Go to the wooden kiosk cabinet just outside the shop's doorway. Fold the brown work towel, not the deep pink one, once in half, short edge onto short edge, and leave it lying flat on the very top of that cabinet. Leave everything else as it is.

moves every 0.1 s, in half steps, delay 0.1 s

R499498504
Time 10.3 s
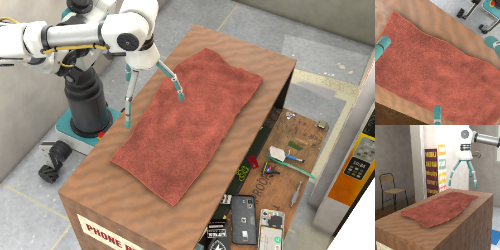C552 R477729449500600500545500589175t500404700i583548700m417548700e392683454

hold
R498498502
R500498502e501498496
Re501494496
Re499490496
R499500504e499488494
Re497486494
Re497484494
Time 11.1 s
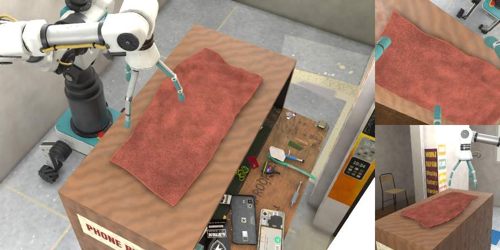C552 R477729449500600500545500589175t500404700i583548700m417548700e391681454

Re497480494
Re497478494
Re495474495
Re495472495
Re495468495
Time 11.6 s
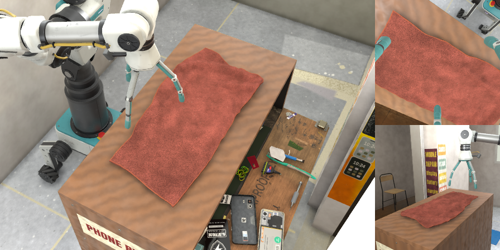C552 R477729449500600500545500589175t500404700i583548700m417548700e390676454

Re495466495
Re495466493
R498500502e495464493
Re497462492
Re497460494
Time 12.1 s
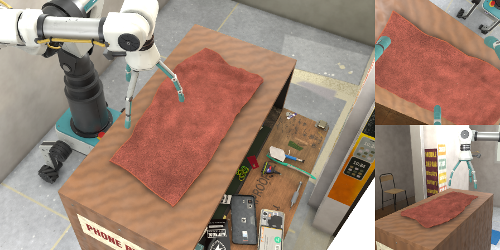C552 R477729449500600500545500589175t500404700i583548700m417548700e389668454

Re497460494
Re499462494
Re499464492
Re499464492
Re499462492
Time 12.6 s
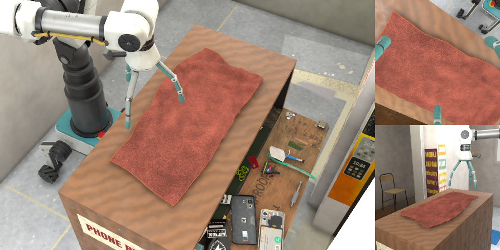C552 R477729449500600500545500589175t500404700i583548700m417548700e388659454

Re501460494
Re501462492
Re503462491
Re503462491
Re503462491
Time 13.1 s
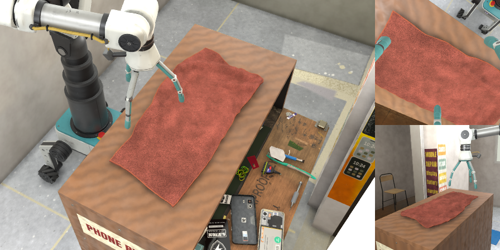C552 R477729449500600500545500589175t500404700i583548700m417548700e388650453

Re503464491
R499496504e503466491
Re504468491
Re504468489
Re504466489
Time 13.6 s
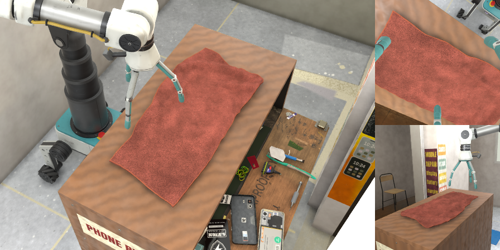C552 R477729449500600500545500589175t500404700i583548700m417548700e389642452

R498496502e506466489
Re506466489
Re508466488
Re508466488
Re508470488
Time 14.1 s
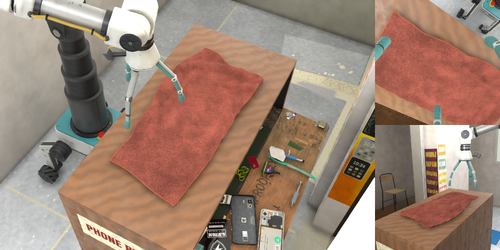C552 R477729449500600500545500589175t500404700i583548700m417548700e391634451

Re506474491
Re506478491
Re505482493
Re505484493
Re503488493
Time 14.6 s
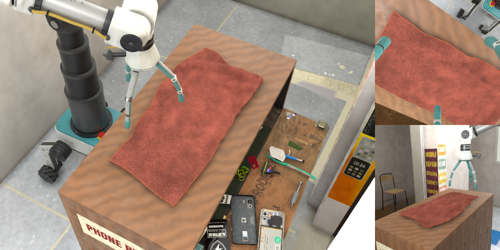C552 R477729449500600500545500589175t500404700i583548700m417548700e393627449

R499494504e503490493
Re503492493
hold
hold
Re499500494
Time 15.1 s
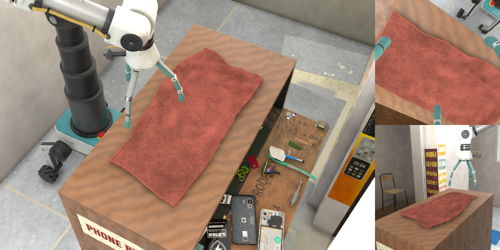C552 R477729449500600500545500589175t500404700i583548700m417548700e394624449

hold
hold
hold
hold
B500500501
B500499507
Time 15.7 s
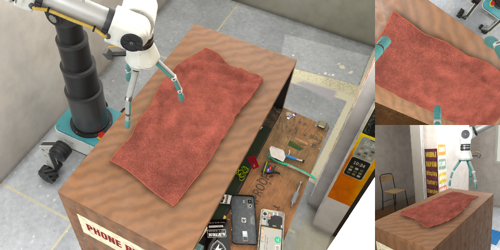C552 R477729449500600500545500589175t500404700i583548700m417548700e394623448

B500496519
B500493533
B500490546
B501487557
B501485567
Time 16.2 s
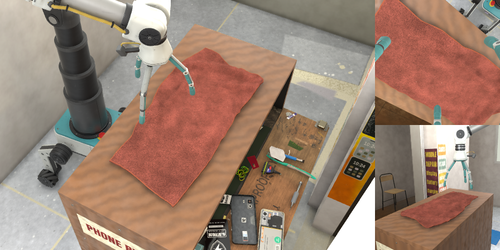C552 R487729454500600500537500593175t500404700i583548700m417548700e404624446

B502485573
B502485577
B502484578
R499496506 B501484576
B501485571
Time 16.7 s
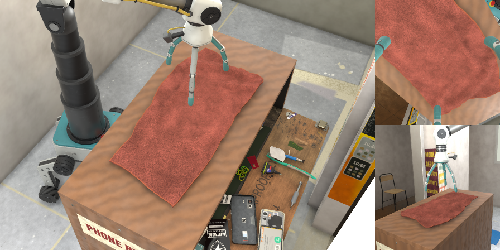C552 R514729474500600500511500599175t500404700i583548700m417548700e436624445

B501487564
B501489554
B500491543
B500494530
B500497516
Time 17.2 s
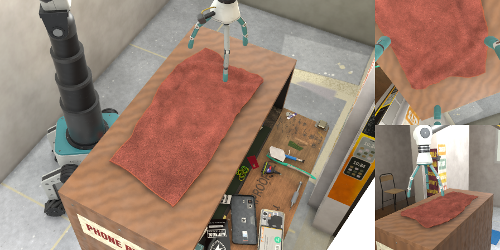C552 R531729495500600500489500599175t500404700i583548700m417548700e461623450

hold
hold
R499498504 B500500500
R506504511500494500500t500506500i495497500m505497500
R516512521500488500500t500512500i490494500m510494500
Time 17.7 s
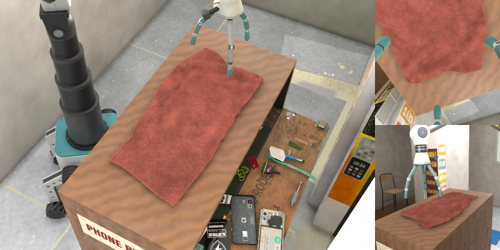C552 R533729499500600500486500599175t500404700i583548700m417548700e465623452

R526524534500482500500t500512500i490494500m510494500
R535532547500476500500t500511500i491495500m509495500
R542546553500470498500t500511500i490495500m510495500
R545556557500464498500t500511500i490495500m510495500
R540564552500464498500t500511500i491495500m509495500
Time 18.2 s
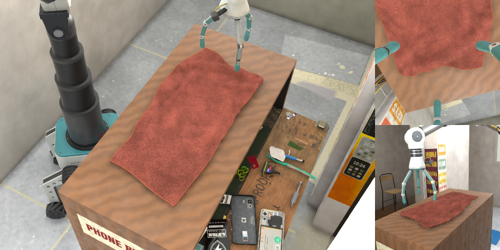C552 R539734506499600500473500596145t500422700i569540700m431540700e472626458

R532562543500468500500t500511500i491494500m509494500
R522552531500476500500t500511500i491494500m509494500
R514540522502482498500t500511500i490494500m510494500
R504524513502488498500t500511500i490494500m510494500
R501510506t500511500i490494500m510494500
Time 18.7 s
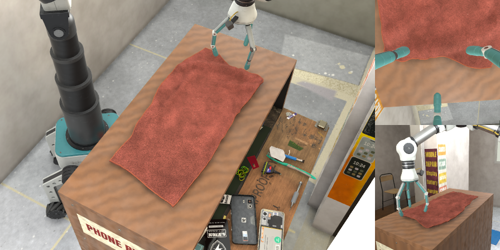C552 R546747514499600500454500589110t500440700i553531700m447531700e482633466

Rt500511500i490494500m510494500
Rt500512500i490494500m510494500
Rt500512500i490494500m510494500
Rt500512500i489494500m511494500
Rt500505500i489494500m511494500
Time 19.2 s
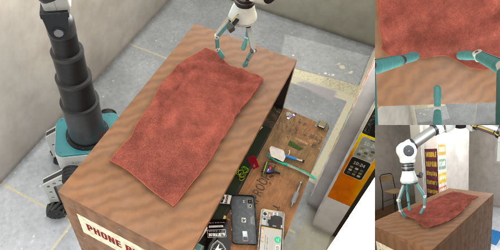C552 R546748514500600500451500587069t500460700i536521700m464521700e483634466

Rt500512498i486492497m514492497
R494494503t500503500i498499500m502499500
Rt500506499i493496499m507496499
Rt500498500i503502501m497502501
Rt500499500
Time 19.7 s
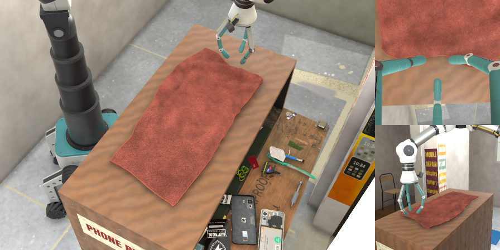C552 R546748514500600500451500587047t500470699i526515699m474515699e483633466

hold
hold
hold
R493510495
R490524488500502500500
R487540484e505528483
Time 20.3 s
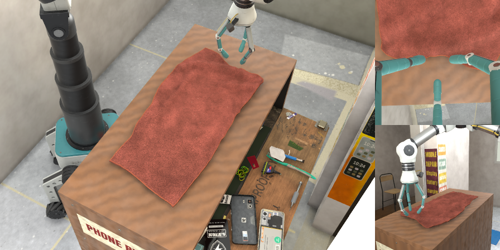C552 R546748514500600500451500587049t500469699i527515699m473515699e483633466

R490546488e508530486
R493542493e511530492
R496534499
R498520500
hold
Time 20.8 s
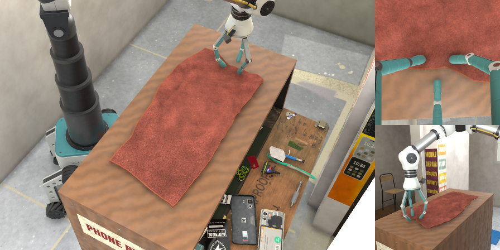C552 R544757512500600500452500588049t500469699i527515699m473515699e484638464

hold
hold
Rt500514501i486492501m513493502
Rm523487493
Rt500515500i486492500m523486492
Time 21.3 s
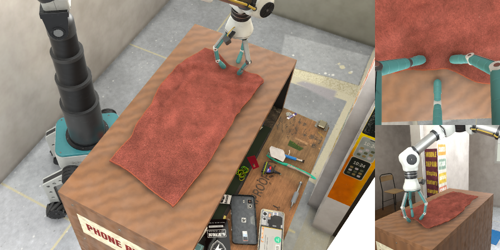C552 R545758512500600500452500588045t500471699i525515699m475514700e484638464

R496504503500502500500t500508499m523487490
Rm516491494
Rt500502500
hold
hold
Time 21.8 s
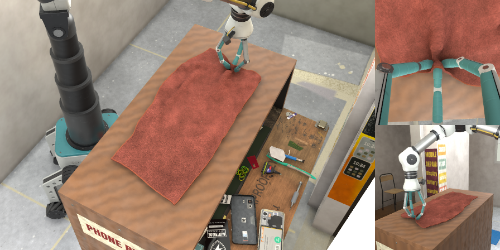C552 R545758512500600500453500588011t500486699i513507699m506497690e484638464

hold
R493486495506498497500
R487466486511498492500
R478442469520500488500
R469422455525500483500
R459418442529500483500
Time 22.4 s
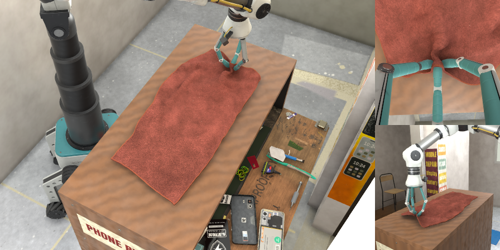C552 R543752509504600507452496588012t500486700i513507699m508496689e479637458

R454424435531500480500e369540361
R454436435529500483500e371560373
R459448442526500485500e383572393
R471466463517500491500
R485482482
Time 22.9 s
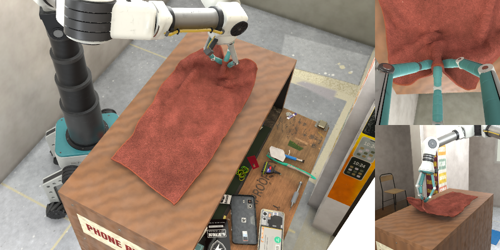C552 R536738497517595527451484586012t500486700i512507699m509495689e454643431

hold
hold
hold
hold
hold
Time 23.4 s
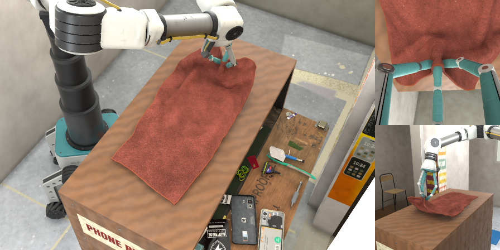C552 R535737496518594529451483586012t500486700i512507699m509495689e449647428

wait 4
R496496499
R485482484503500495500
R471466465507498493500
R455452441510498490500
R443446421512498488500
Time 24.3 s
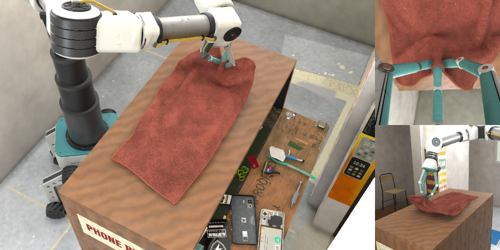C552 R534735494519593530451482585012t500486700i512507699m509495689e445649425

R438450416514498487500e387706447
R437456412516498487500e402732475
R432464407516498487500e413720502
R426470395514498487500e416688519
R419478387514498485500e416658529
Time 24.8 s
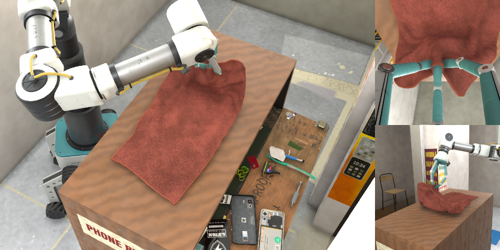C552 R523725477528587541447478582012t500486700i512507699m509495689e424688416

R415486379516500485500
R415498377516500485500
R415508379516498487500e419576533
R416518381516498485500e413546526
R418526383516498485500e406520517
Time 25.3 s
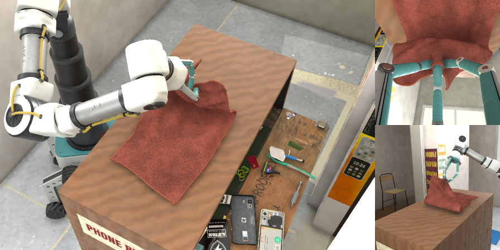C552 R505722451537577552444474578013t500486700i512507699m509495689e403718424

R418538385518498485500e407506513
R422546386516498485500e419500513
R426558392516498485500e429496513
R429566397515500483500e445498512
R434576404516500485500e463502511
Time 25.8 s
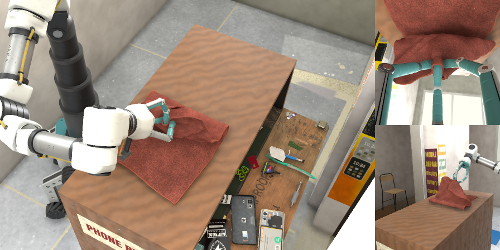C552 R490731427545565562439471574013t500486700i512507699m509495689e386719427

R439582411516500485500e483506507
R448582426514498487500e492496499
R459576440512498488500e501492496
R467562455508500490500
R478546469507500493500
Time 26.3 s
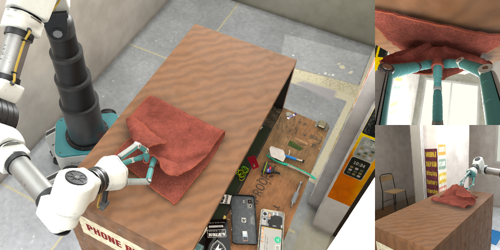C552 R480745412550553569436469570013t500486700i512507699m509495689e383720428

R487530482
hold
hold
hold
hold
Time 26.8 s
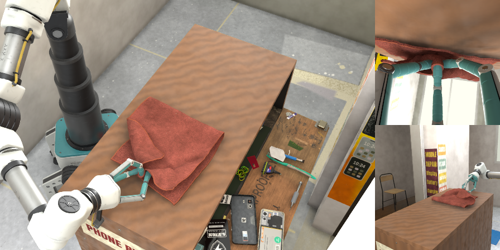C552 R477752407551549570435469569013t500486700i512507699m509495689e384720428

hold
hold
R503498506
hold
hold
hold
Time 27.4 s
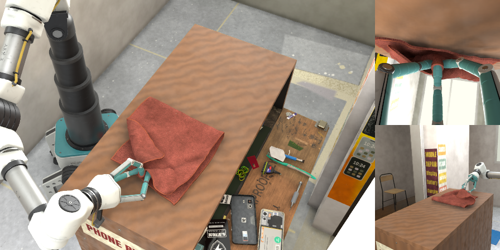C552 R477752408551549570435469569013t500486700i512507699m509495689e384720428

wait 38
Rt500496500i503502500m476514511
Rt500491500i508504500m471516511
Rt500486500i513507500m469518509
R500496502t500486500i513507500m481511502
R495496497498500500500t500491500m490505500
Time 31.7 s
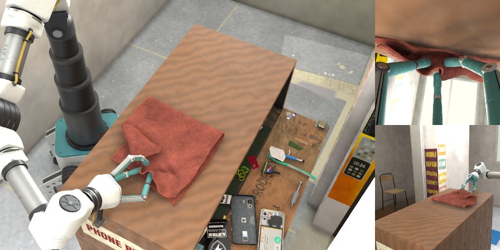C552 R477752408551549570435469569031t500477700i519511699m482510699e384720428

R492496487496500503500m496502500
R484494477495500505500i501500500
R478492467491500506500
R470484457489502508500
R467472451486502511500
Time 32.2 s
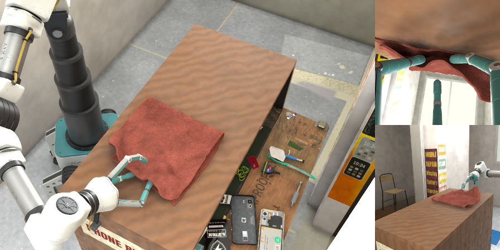C552 R475752404550552569435470570051t500468700i528516699m472516700e384717427

R469448455484502513500
R475424464482502513500
R484408479482502513500
R492402491482502515500
R498408500484500513500
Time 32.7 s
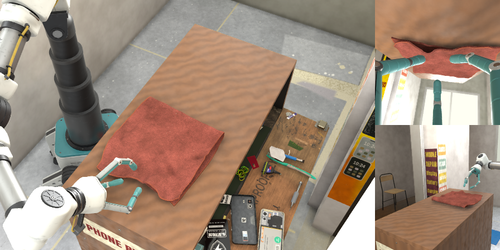C552 R469742394547563562439473574051t500468700i528516699m472516700e382707423

R503418506486500513500
R503432508490500510500
R503444508491500508500
R501464506
hold
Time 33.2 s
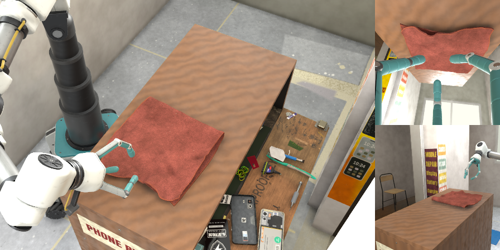C552 R469726393541573555442475577051t500468700i528516699m472516700e382698420

hold
hold
hold
hold
hold
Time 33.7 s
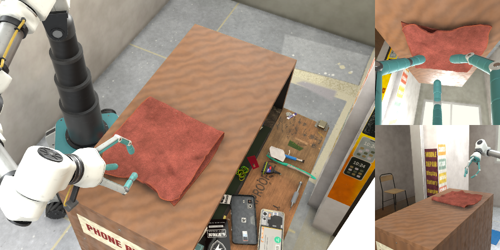C552 R469725394540574554442475577051t500468700i528516699m472516700e382697420

hold
hold
hold
hold
hold
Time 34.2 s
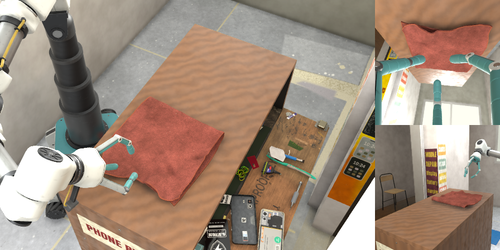C552 R469725394541574554442475577051t500468700i528516699m472516700e382697420

done
